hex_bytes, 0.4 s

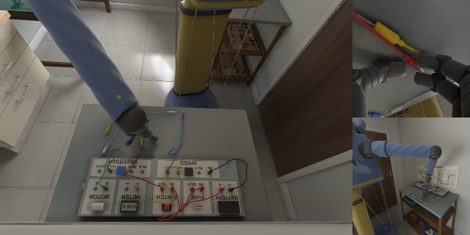R -92 785 388, 5 92 39, -79 -20 58, 11, tips 0 -18 159, 15 17 160, -15 15 160. Base. Camera 793, 7 86 51, 100 -8 0

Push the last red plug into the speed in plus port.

800800800800800800FE880083B8048008188038007B2801800800800
